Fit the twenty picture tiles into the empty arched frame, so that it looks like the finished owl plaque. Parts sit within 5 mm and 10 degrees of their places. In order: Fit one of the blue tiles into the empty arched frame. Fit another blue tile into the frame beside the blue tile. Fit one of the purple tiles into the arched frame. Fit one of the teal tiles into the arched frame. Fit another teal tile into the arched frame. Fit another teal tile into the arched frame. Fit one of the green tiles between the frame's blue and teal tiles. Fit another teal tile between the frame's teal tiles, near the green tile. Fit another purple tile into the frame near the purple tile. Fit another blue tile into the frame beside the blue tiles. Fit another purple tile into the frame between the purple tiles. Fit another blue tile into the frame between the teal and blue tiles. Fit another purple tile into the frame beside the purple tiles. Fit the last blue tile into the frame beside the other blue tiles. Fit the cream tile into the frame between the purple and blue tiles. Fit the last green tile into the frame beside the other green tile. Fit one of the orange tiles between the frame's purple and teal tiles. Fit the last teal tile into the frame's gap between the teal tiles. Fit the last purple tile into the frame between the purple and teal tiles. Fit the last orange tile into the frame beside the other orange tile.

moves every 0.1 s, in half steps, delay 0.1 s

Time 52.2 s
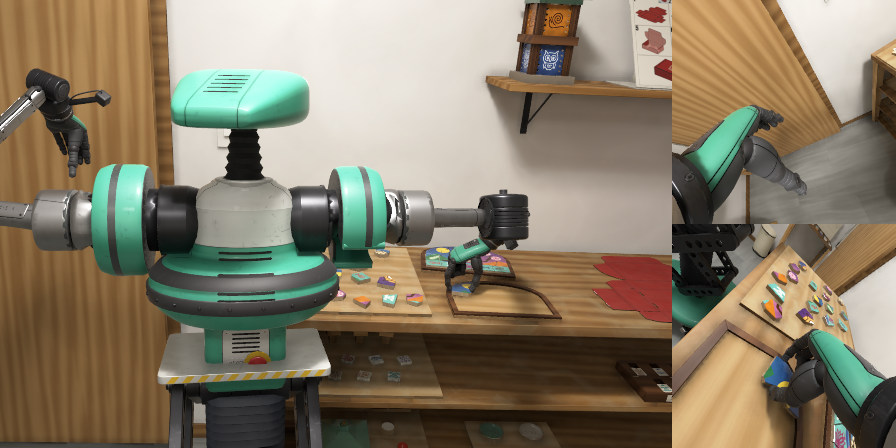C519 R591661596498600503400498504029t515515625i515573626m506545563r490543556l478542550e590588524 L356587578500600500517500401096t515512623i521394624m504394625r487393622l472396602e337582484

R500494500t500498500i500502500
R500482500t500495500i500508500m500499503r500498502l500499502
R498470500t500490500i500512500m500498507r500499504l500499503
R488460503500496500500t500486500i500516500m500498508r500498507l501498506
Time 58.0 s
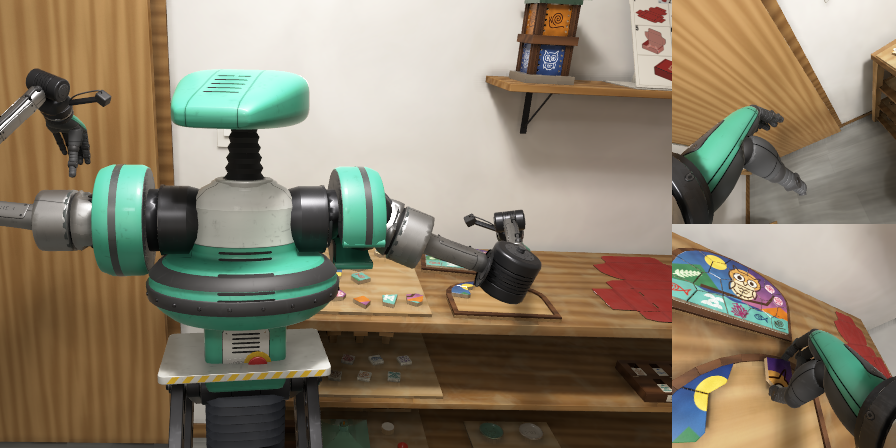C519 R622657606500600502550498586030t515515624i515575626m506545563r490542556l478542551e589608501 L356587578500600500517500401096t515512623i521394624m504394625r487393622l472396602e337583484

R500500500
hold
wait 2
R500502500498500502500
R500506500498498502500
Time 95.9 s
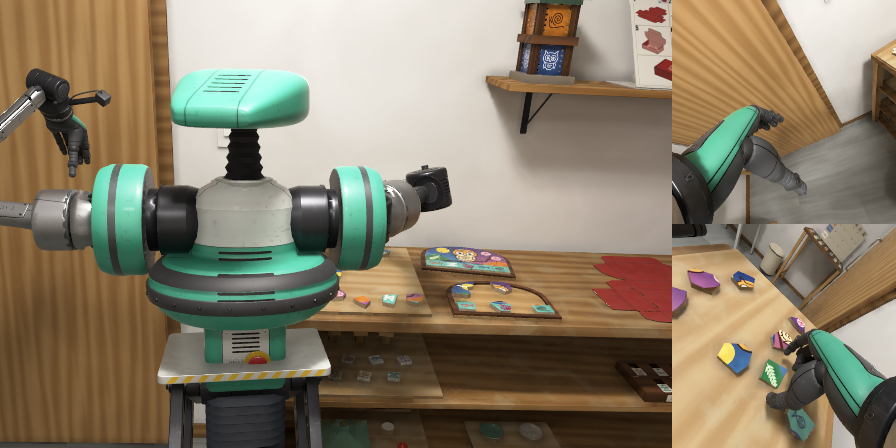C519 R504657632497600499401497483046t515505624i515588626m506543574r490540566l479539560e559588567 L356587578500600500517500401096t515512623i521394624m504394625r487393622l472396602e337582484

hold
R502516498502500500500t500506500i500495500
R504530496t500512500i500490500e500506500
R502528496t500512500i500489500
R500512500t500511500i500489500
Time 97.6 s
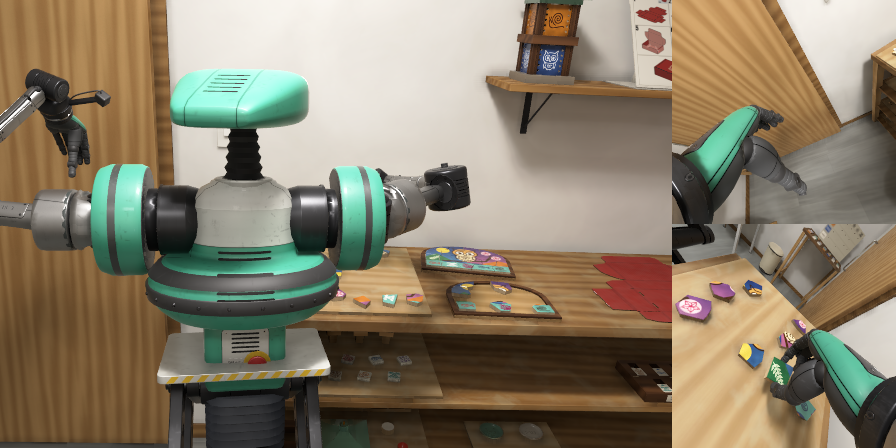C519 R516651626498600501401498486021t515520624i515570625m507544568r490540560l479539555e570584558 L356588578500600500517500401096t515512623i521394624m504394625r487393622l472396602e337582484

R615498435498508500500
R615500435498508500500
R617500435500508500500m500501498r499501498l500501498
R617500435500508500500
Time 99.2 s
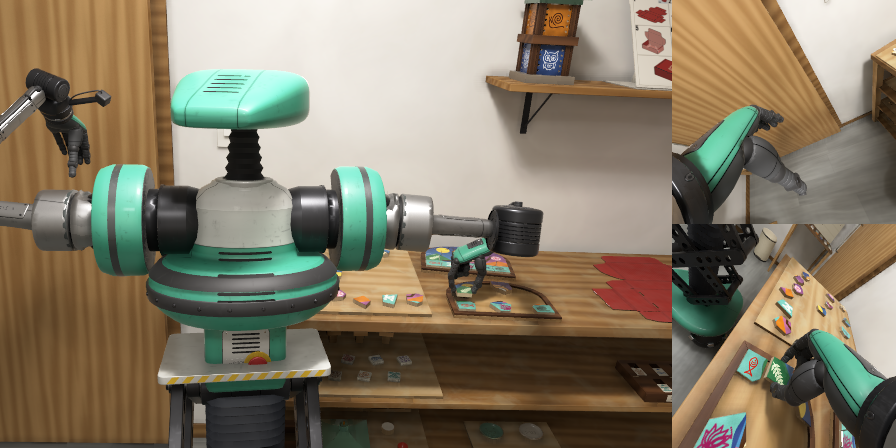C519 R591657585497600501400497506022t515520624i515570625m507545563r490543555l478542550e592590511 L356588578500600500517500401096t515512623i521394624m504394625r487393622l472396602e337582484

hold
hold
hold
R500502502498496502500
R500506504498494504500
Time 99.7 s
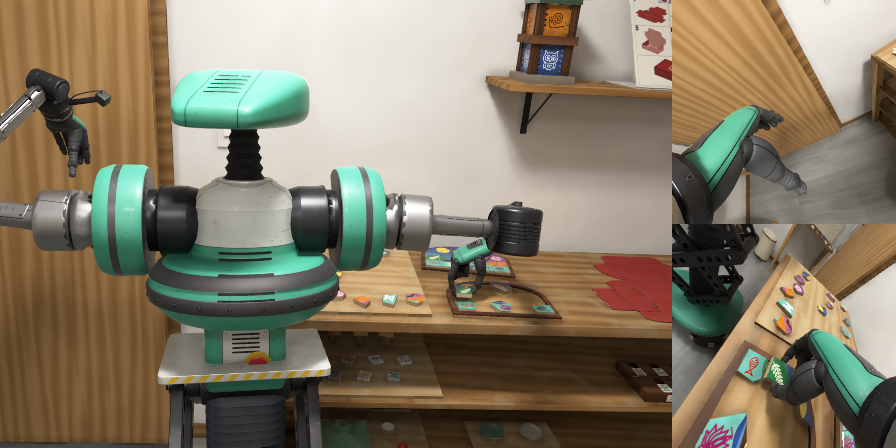C519 R591657585498600501400497506022t515520624i515570625m507545563r490543555l478542550e592590511 L356587578500600500517500401096t515512623i521394624m504394625r487393622l472396602e337582484

R500508502498496504500
R500508500
R500512500
R500516500
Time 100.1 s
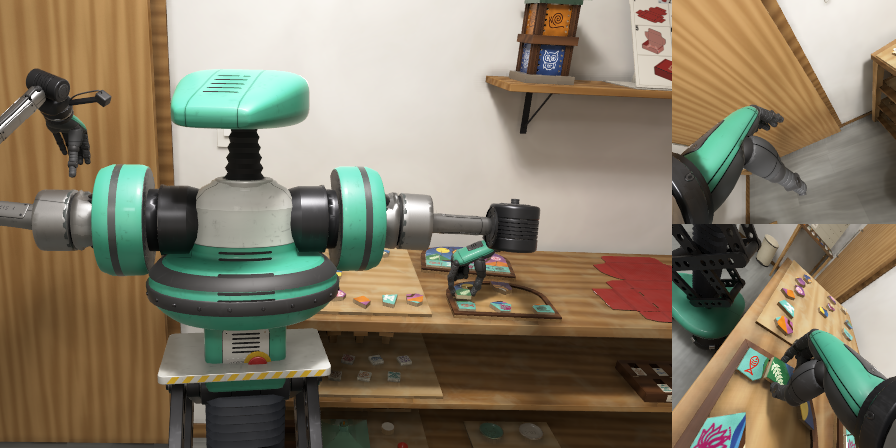C519 R591659585495600499400495503022t515520624i515570625m507545563r490543555l478542550e592590514 L356588578500600500517500401096t515512623i521394624m504394625r487393622l472396602e337582484

hold
hold
Rt499509498
hold
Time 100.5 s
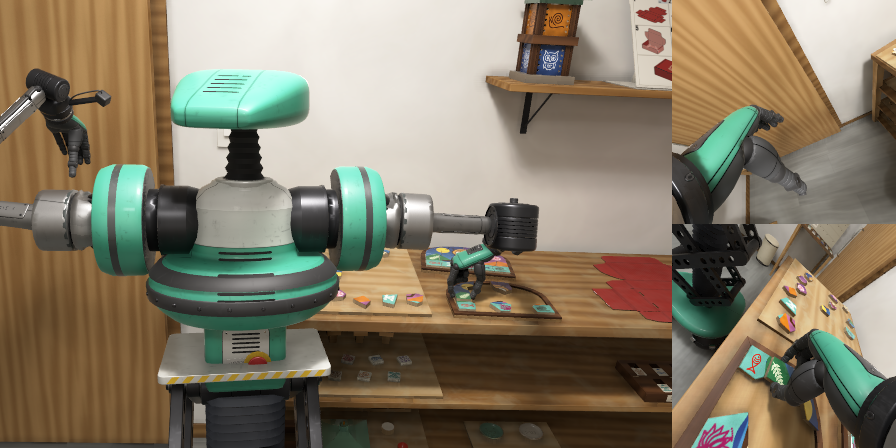C519 R591661585495600499400495503022t515520624i515570625m507545563r490543555l478542550e592590515 L356587578500600500517500401096t515512623i521394624m504394625r487393622l472396602e337582484

R500500500t500507499i501493499
Rt501502500i500498500
R500502500t501499500i500501500
Rt501499500i500501500
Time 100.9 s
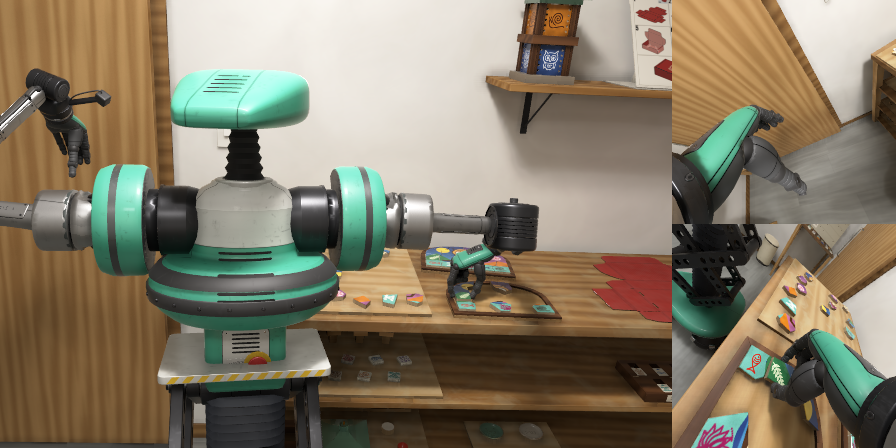C519 R591661585495600499400495503023t514520624i515570626m507545563r490543555l478542550e592590515 L356587578500600500517500401096t515512623i521394624m504394625r487393622l472396602e337582484

Rt500498500i500502500
R500498500t500498500i500502500
R500494500t500495500i500507500m500499502r500499502l500499501
R500482500t500490500i500512499m500498506r500498504l500499503
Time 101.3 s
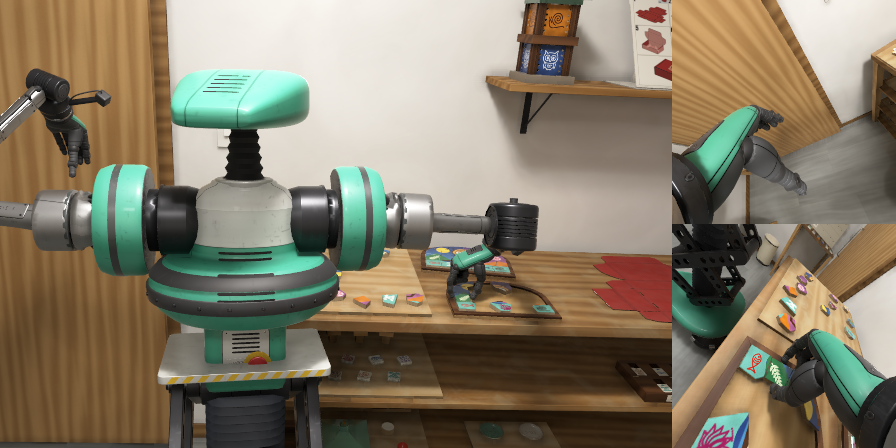C519 R591661585495600499400495503026t515518624i515573626m507545563r490543555l478542550e592590515 L356587578500600500517500401096t515512623i521394624m504394625r487393622l472396602e337582484

R498470498t500490500i500512499m500498507r500498507l501498506
R490456499t500494500m500499507r500500505l501499504
R476452495i500503500m500500505r500499503
R446464493500502500500r500500502l500500502
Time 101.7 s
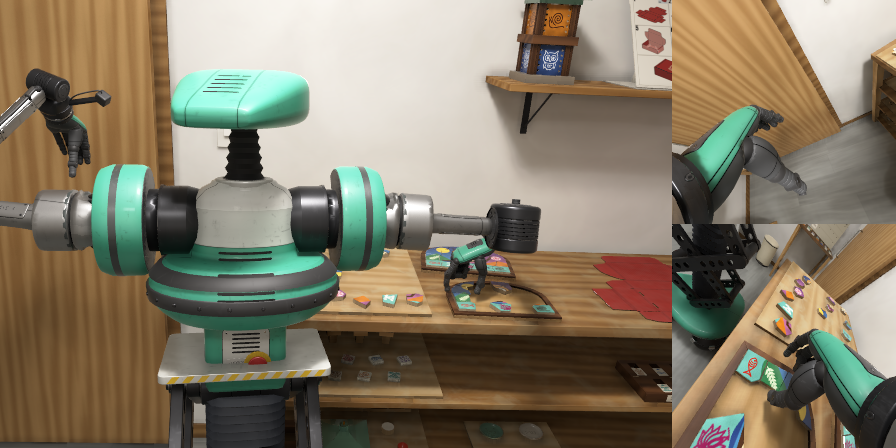C519 R590656585495600499400495503041t515508624i515585625m507543570r490541562l478540556e592590513 L356587578500600500517500401096t515512623i521394624m504394625r487393622l472396602e337582484

R417484487500506500500m500500502r500500502
R399494486500506500500r500500502
R393498484500506500500r500500502l500500502e496508464
R391504484500506500500e496510470
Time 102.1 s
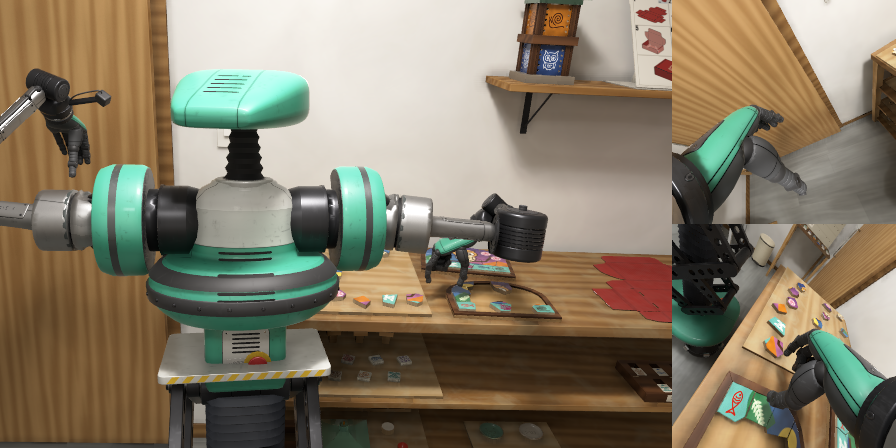C519 R575651583496600500400496506042t515508624i515586625m507543574r490541564l478540557e592591505 L356587578500600500517500401096t515512623i521394624m504394625r487393622l472396602e337582484

R391508484502506500500r500499501e499508478
R399514486502506500500r500499501l501499501e499502488
R411520485
R435522490500504502500
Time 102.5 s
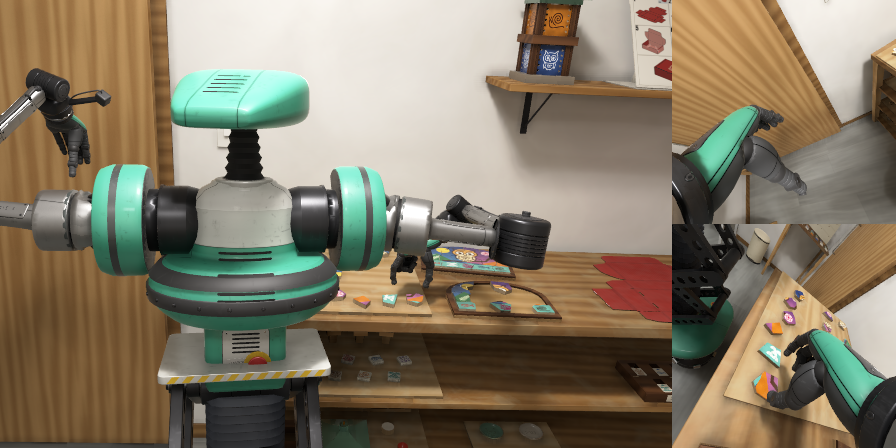C519 R553653580498600500401498510042t515508624i515586625m507543574r490540566l478540559e592592500 L356587578500600500517500401096t515512623i521394624m504394625r487393622l472396602e337582484

R458518492
R480514497
R492510498500500500500
hold
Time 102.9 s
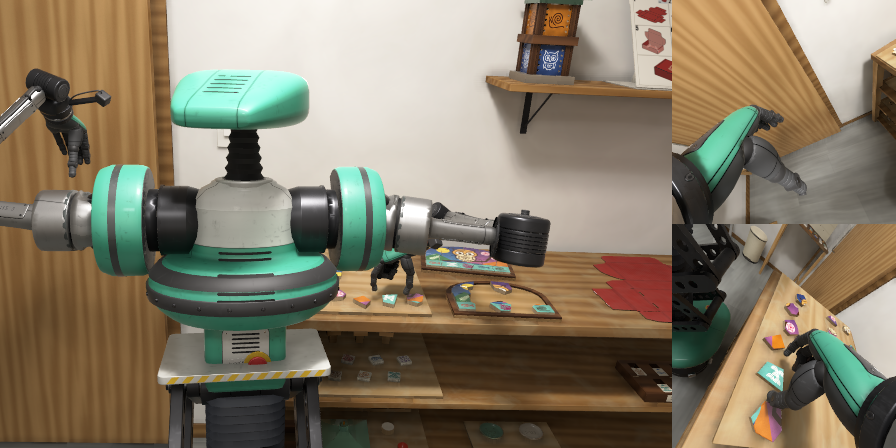C519 R543656578497600500401497512042t515508624i515586625m507543574r490540566l479539560e592591501 L356587578500600500517500401096t515512623i521394624m504394625r487393622l472396602e337583484

R500502500
hold
hold
hold
R502518500t500506500i500493500
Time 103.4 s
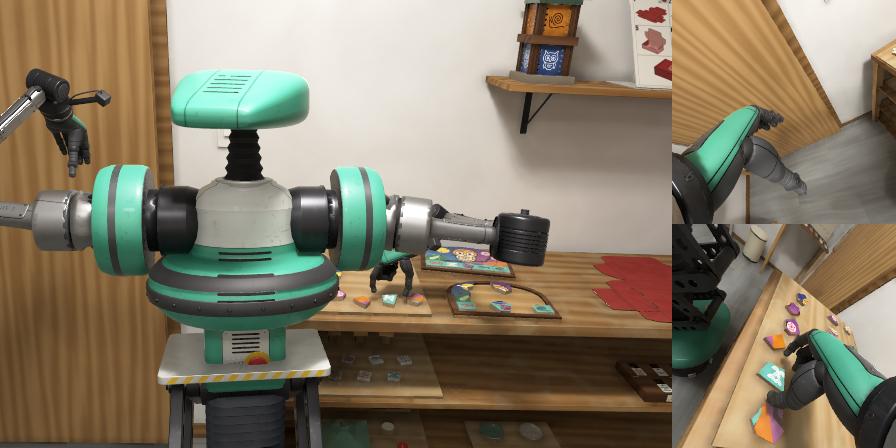C519 R543657578497600500401497512042t515508624i515586625m507543574r490540566l479539560e592591501 L356587578500600500517500401096t515512623i521394624m504394625r487393622l472396602e337583484

R502534500502502500500t500511500i500488500
R500528500t500512500i500487500
R500512498t500510500i500488500
Rt500508500i500488500
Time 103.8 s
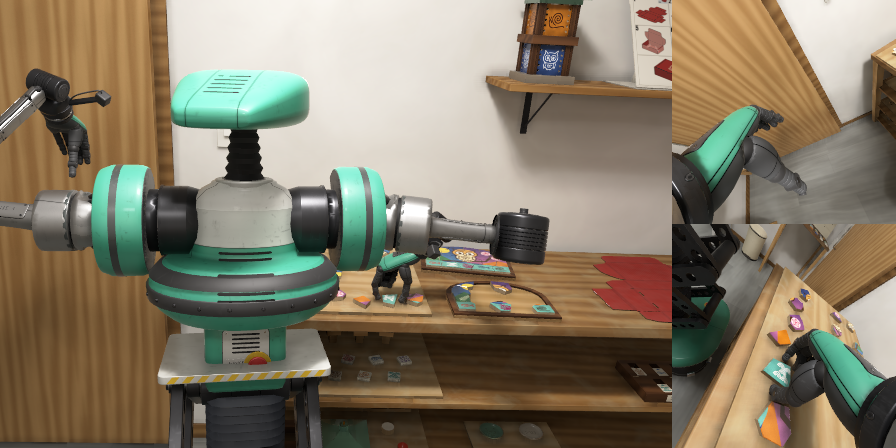C519 R543662578497600501401497512025t515518624i515574625m507543574r490540566l479539560e592591502 L356588578500600500517500401096t515512623i521394624m504394625r487393622l472396602e337583484

R500500500t500508500i500495500
Rt500502500i500499500
R500498500t501502499i501496499r500500499l500500499
R500484500t501505499i502490498m500500497r500500497l500500497
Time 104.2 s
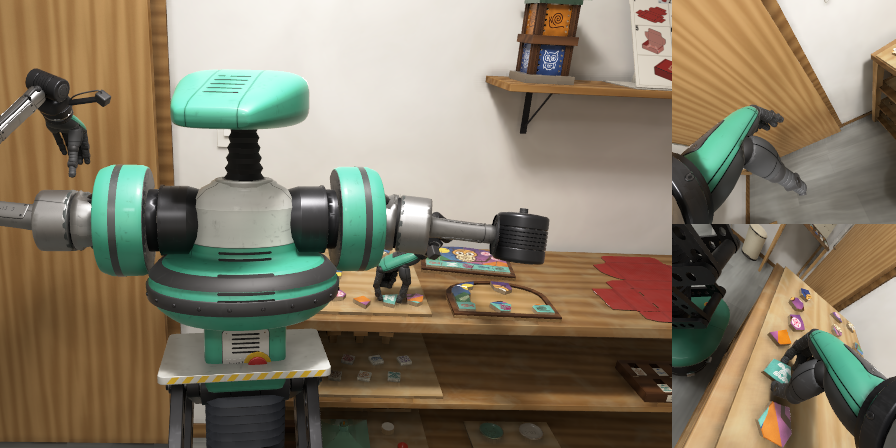C519 R543662578497600501401497512018t515523625i515569626m507543574r490540566l479539560e592591502 L356587578500600500517500401096t515512623i521394624m504394625r487393622l472396602e337583484

R502466500t501506499l501500497
R512450499500508500500t500509498i501491498m500500497r500500497
R530446498500520500500t501510498m500500497r500500497l501501497e496510460
R570460494498544500500m500500497r500500497e490514430
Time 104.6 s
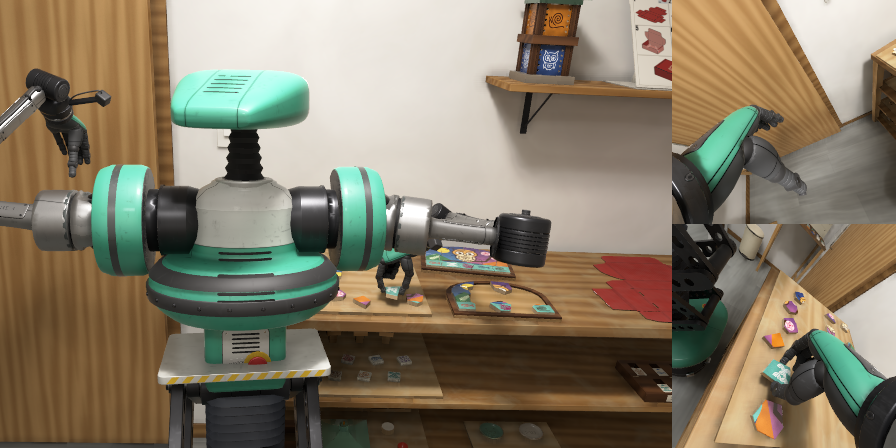C519 R545655578498600501401497516018t515522624i515566625m507543571r490540563l479539556e592591500 L356588578500600500517500401096t515512623i521394624m504394625r487393622l472396602e337583484

R604480492498564500500m500500497r500500497l500500498
R628494489500580500500m500500497r500500497l500500498
R636500488500586500500
R638502488500588500500m500500497r500501498l500501498e474498433
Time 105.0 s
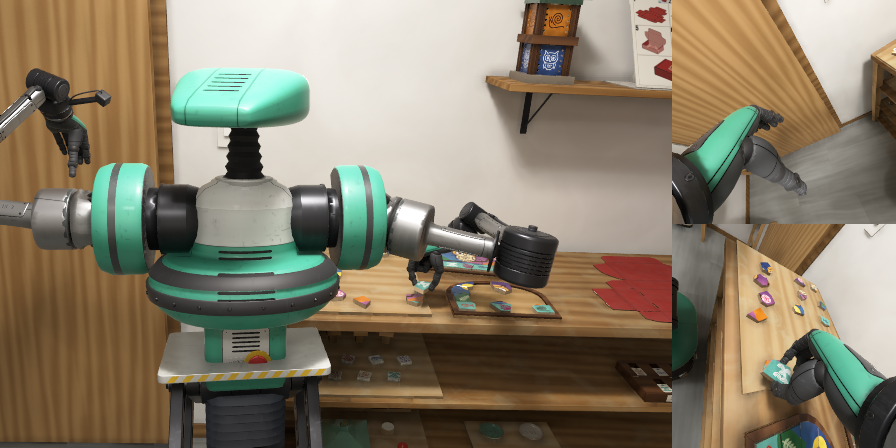C519 R567651576498600502419497559018t515522624i515566625m507543567r491540559l479540553e589593484 L356587578500600500517500401096t515512623i521394624m504394625r487393622l472396602e337582484

R636508490500586500500e477498447
R626516491500580498500e484496467
R612518492500570498500m500501498r499501499l500501499
R584520493500552498500
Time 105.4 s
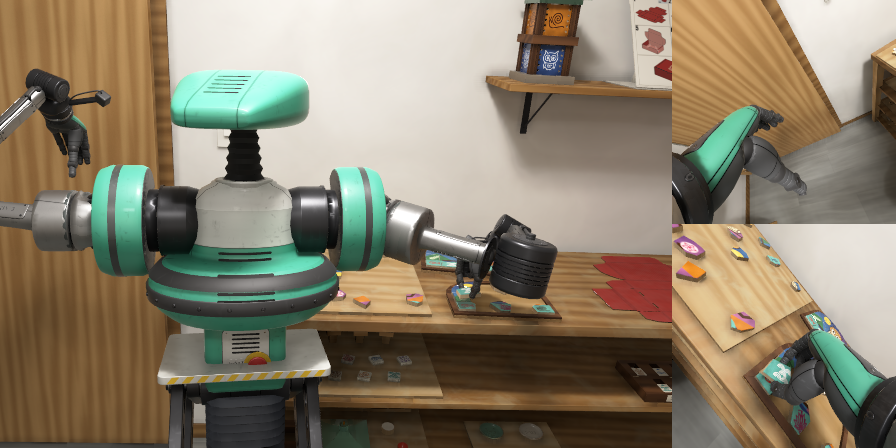C519 R593653575499600502466498594018t515522624i515566625m507543564r491541558l479541552e585592473 L356587578500600500517500401096t515512623i521394624m504394625r487393622l472396602e337583484

R554520495500534500500
R526516501500518500500m500501500r500501499
R508510502
hold
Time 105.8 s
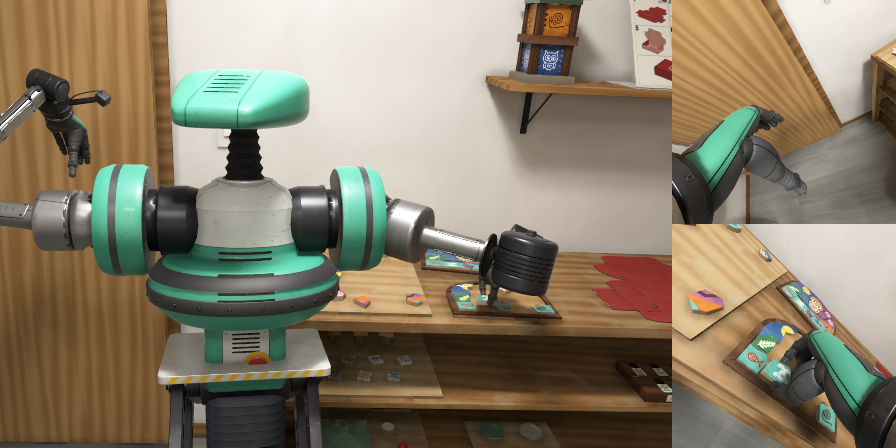C519 R603657574498600502488498599018t515522624i515566625m507545563r490542557l478541551e584591472 L356587578500600500517500401096t515512623i521394624m504394625r487393622l472396602e337582484

R500502500500500498500
hold
hold
hold
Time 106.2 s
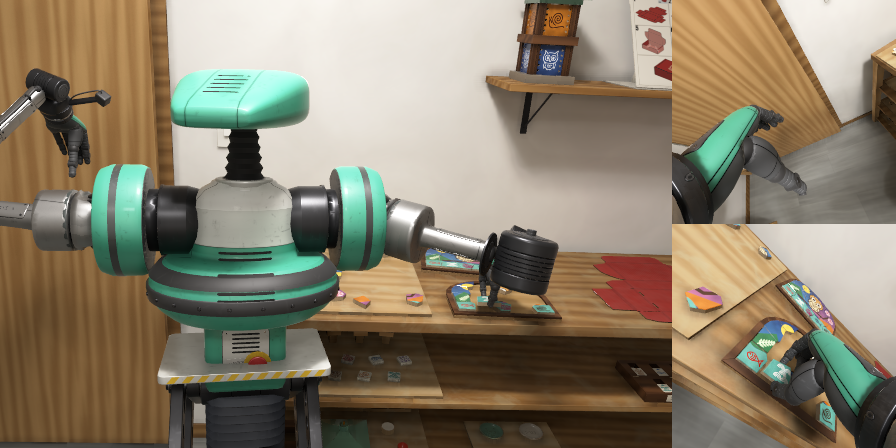C519 R603657574499600502488498599018t515522624i515566625m507545563r490542556l478541551e584591472 L356587578500600500517500401096t515512623i521394624m504394625r487393622l472396602e337582484

R498502500502500500500
R500506500
R500508500502500502500
R500508500
R500510500
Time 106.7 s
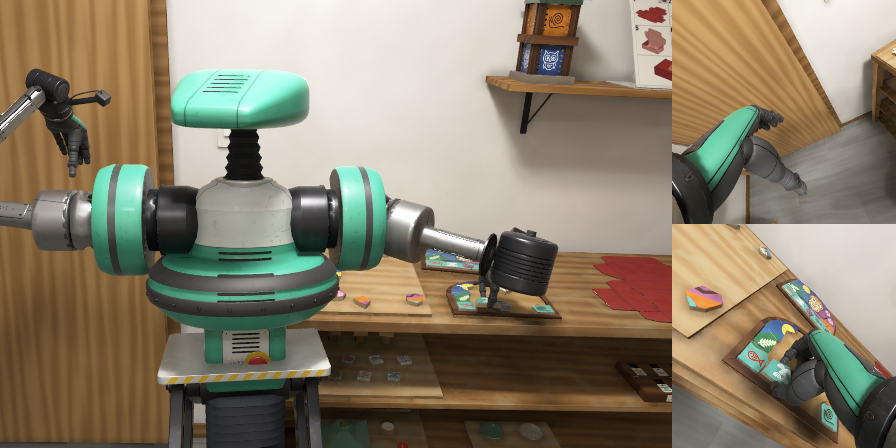C519 R603659574499600503488497599018t515522624i515566625m507545563r490542556l478541551e584591472 L356587578500600500517500401096t515512623i521394624m504394625r487393622l472396602e337582484

R500514500
R500510500
hold
hold
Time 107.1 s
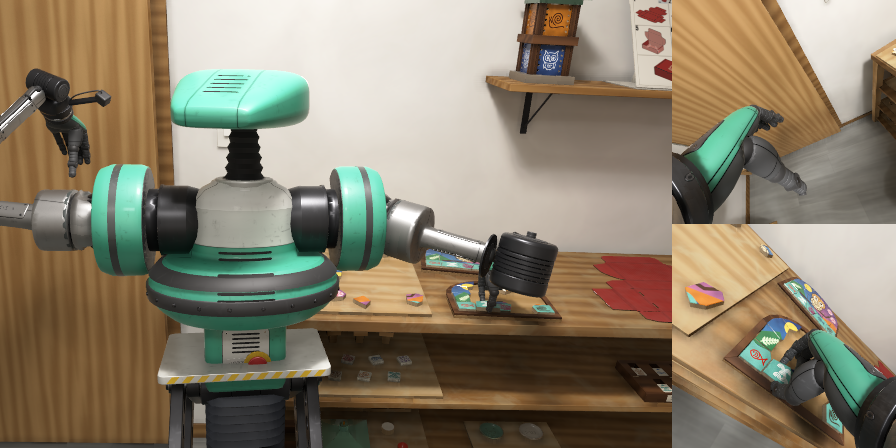C519 R603661574498600503488496599018t515522624i515566625m507545563r490542556l478541551e585592472 L356587578500600500517500401096t515512623i521394624m504394625r487393622l472396602e337582484

R500500500t501507499i501494499r500501499
Rt500502500i500498500r500501500
Rt500499500i500501500r500499500
Rt500499500r500499500
R500498500t500498500i500502500
R500494500t500498500i500502500
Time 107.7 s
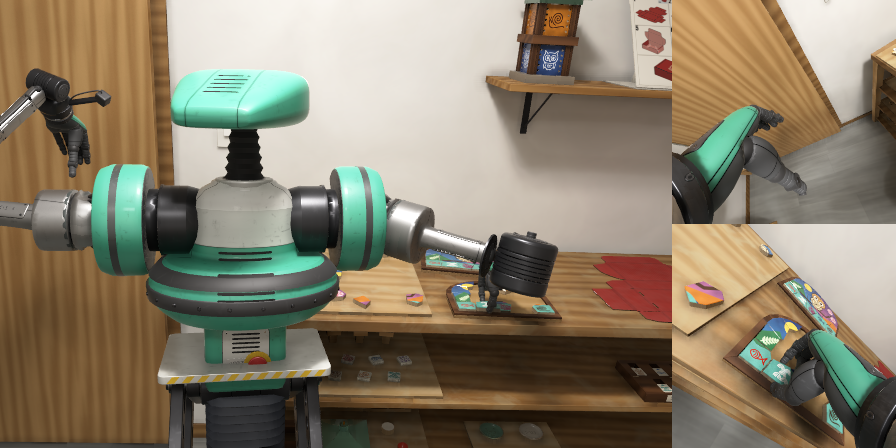C519 R603661574499600503488496599021t515521624i515568626m507545563r490542556l478541551e585592472 L356587578500600500517500401096t515512623i521394624m504394625r487393622l472396602e337582484

R500482500t500494500i500507500m500499502r500500502l500499501
R498470500t500490500i500512500m500499505r500499504l501498503
R488460501500494500500t500486500i500516500m500500506l500498505
R472454502500484500500t500486500i500516500m499500506r500499506
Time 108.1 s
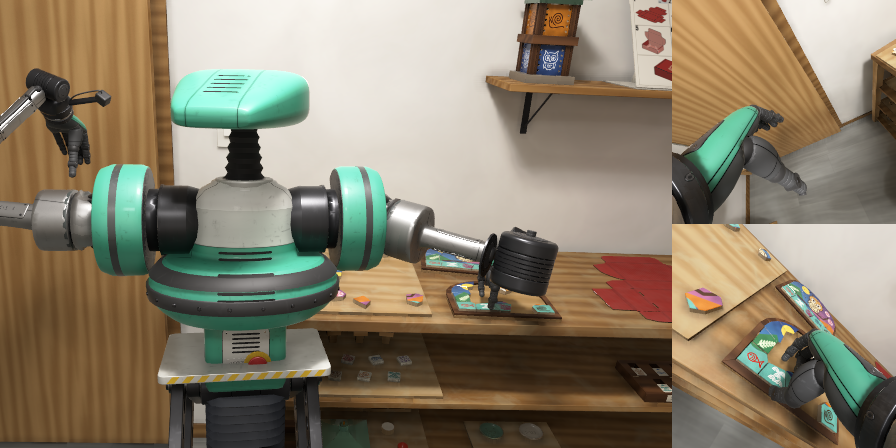C519 R603657574499600504487496599033t515513624i515578626m507544566r490541559l479540553e584591472 L356587578500600500517500401096t515512623i521394624m504394625r487393622l472396602e337582484

R436466506500462498500t500492500m499500506
R404482509500444498500t500496500r500500504l501500502e505514512
R383494513498432498500e511516525
R376498511498428500500m500500501r500500502l500500502e516514537
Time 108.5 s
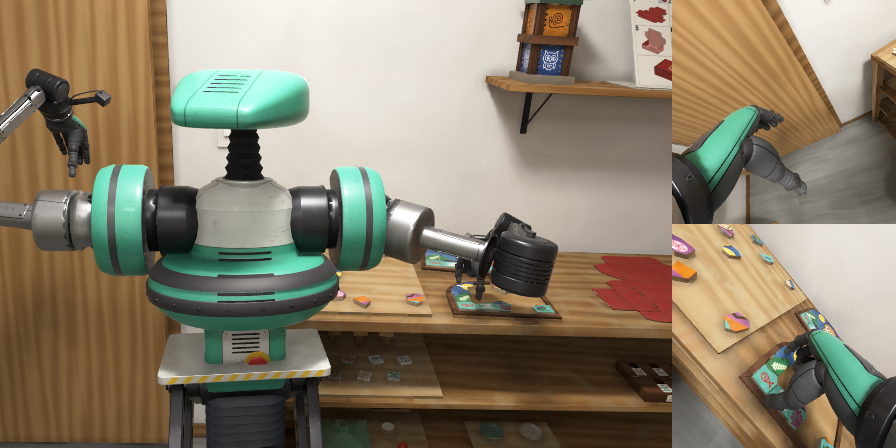C519 R588651576499600503459497591050t515502625i515591626m506544573r490540564l479539557e584591472 L356588578500600500517500401096t515512623i521394624m504394625r487393622l472396602e337582484

R374500511498424500500l500500502
R374500511500424500500
R373500513498426500500
R375500513498426500500
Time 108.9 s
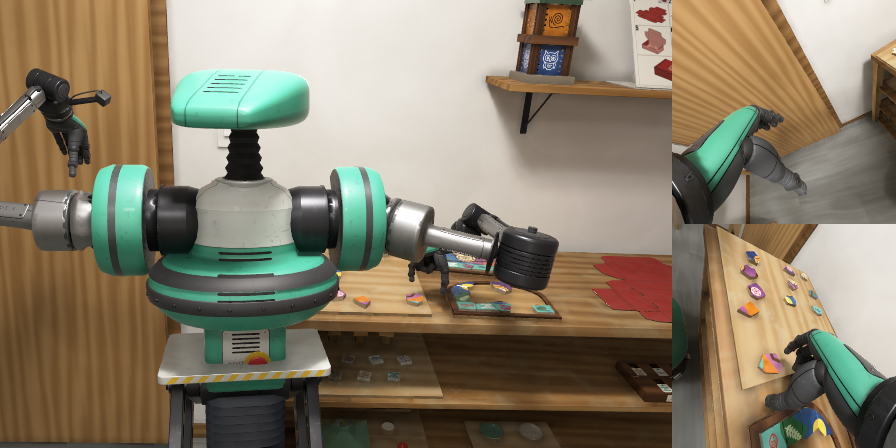C519 R563651578499600502418498558051t515502625i515591626m506544574r490540566l479539559e588593481 L356587578500600500517500401096t515512623i521394624m504394625r487393622l472396602e337582484

R375500513498426502500
R374500511500426502500
R374504511500426502500
R376508511500426500500
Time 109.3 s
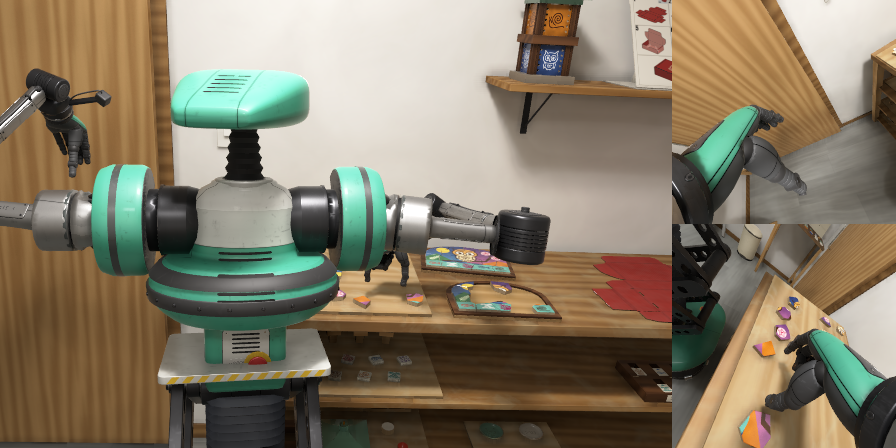C519 R537651580498600500400498508051t515502625i515591626m506544574r490540566l479539559e592590502 L356587578500600500517500401096t515512623i521394624m504394625r487393622l472396602e337582484

R384514511500432500500
R396520510500440502500
R424522506500456502500
R452518503500472502500e474492564
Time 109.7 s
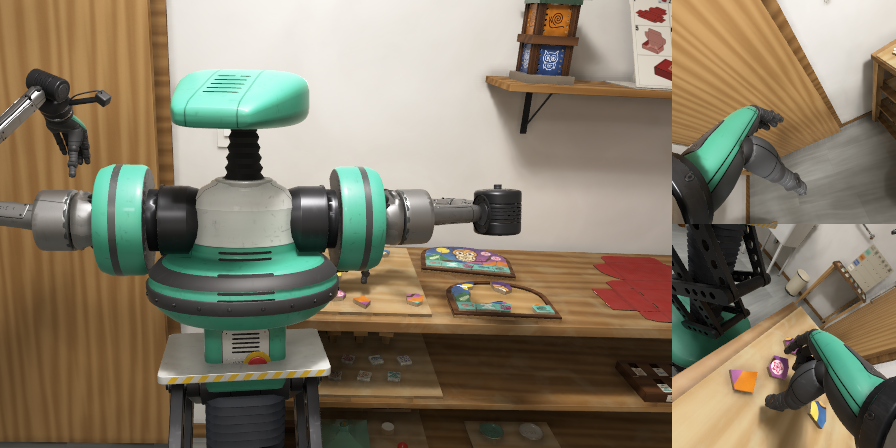C519 R514655582498600499407498462051t515502625i515591626m506544574r490540566l479539559e588588530 L356588578500600500517500401096t515512623i521394624m504394625r487393622l472396602e337582484

R478514501500486502500
R492508500
hold
hold
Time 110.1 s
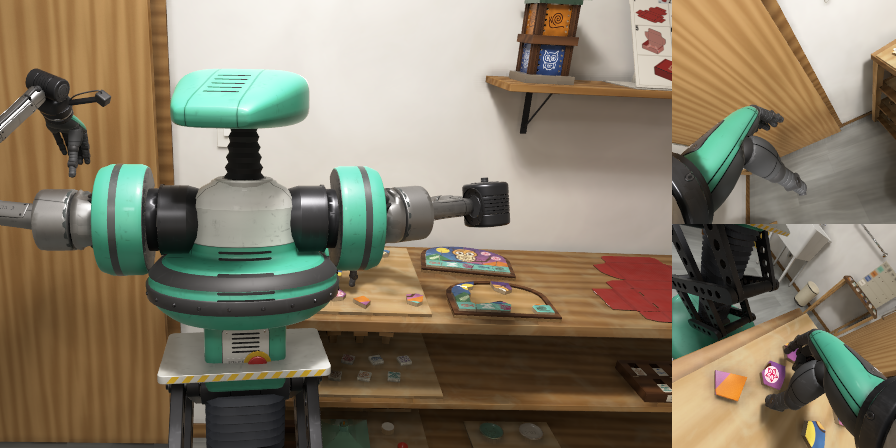C519 R510657582497600499411497454051t515502625i515591626m506544574r490540566l479539559e585587539 L356587578500600500517500401096t515512623i521394624m504394625r487393622l472396602e337582484

R500500500
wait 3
R502518500500500498500t500505500i500496500
R502532500t500510500i500490500
R500528500t500511500i500489500
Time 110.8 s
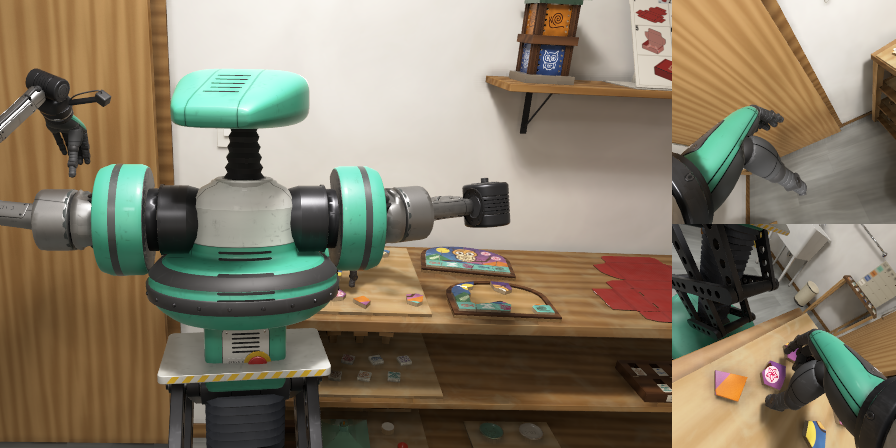C519 R510658582498600499411497454049t515503625i515590626m506544574r490540566l479539559e584587539 L356587578500600500517500401096t515512623i521394624m504394625r487393622l472396602e337582484

R500512500t500510500i500489500
Rt500510500i500489500
Rt500509500i500489500
Rt500509500i500494500
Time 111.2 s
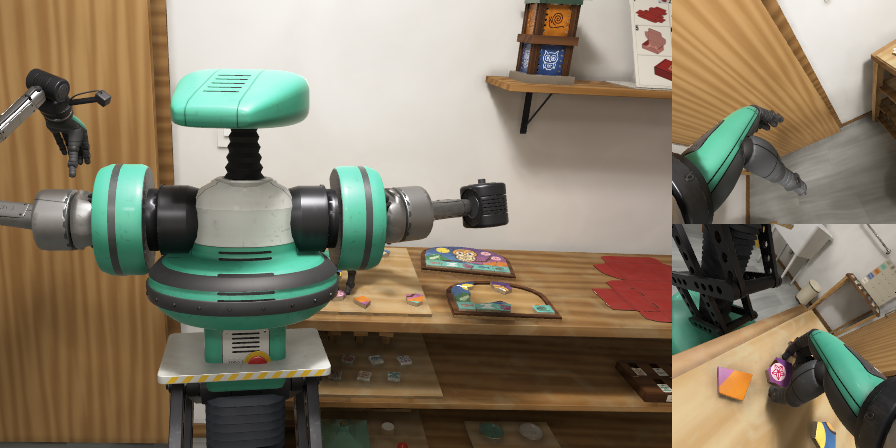C519 R510662582498600499411498454029t515516625i515576626m506544574r490540566l479539559e584588540 L356588578500600500517500401096t515512623i521394624m504394625r487393622l472396602e337582484

R500496500t500500499i500496499
R500484500t501504499i501492498m500500498r500500498l500500499
R502466500t501506499i501490498m500500497r500500497l501500497
R512450501500504500500t501510499i501490499m500500497
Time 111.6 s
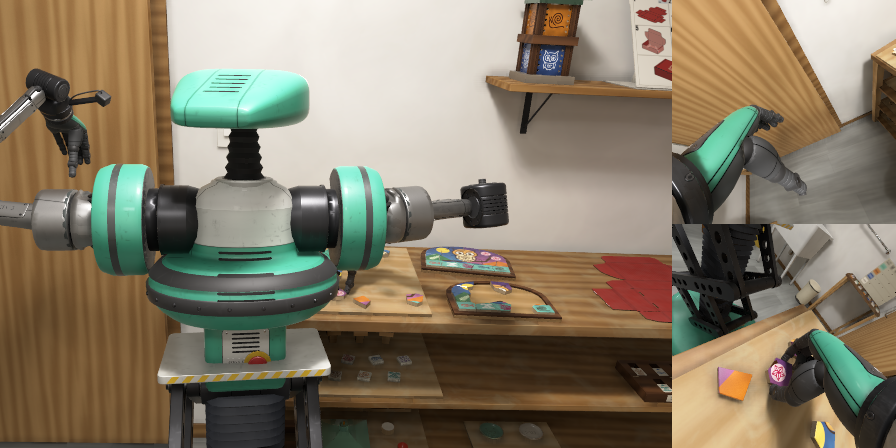C519 R510661582498600499411498454027t515517624i515573625m506544573r490540566l479539559e584587539 L356588578500600500517500401096t515512623i521394624m504394625r487393622l472396602e337582484

R530446502500512500500i501491499m500500497r500500497l501501497
R568460506500528500500m500500497r500500497
R605480508500540498500i501491498m500500497l500500498
R627492511500548498500m500500497r500500497l500500498
